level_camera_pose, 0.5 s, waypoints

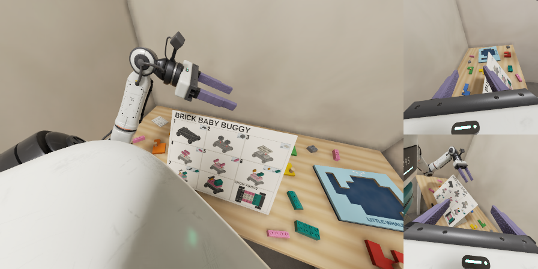R 292 132 12, -35 32 88, 82 -34 45, 128. L 89 213 390, 91 41 3, -1 9 -100, 77. Base. Head 46 44. Camera 548, 0 70 72, 100 0 0
R573533253465532588582466545128 L522553347591541503499509400077 B500500500 E500500

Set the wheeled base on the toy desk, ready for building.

L493569383560580494478510403077 E499500
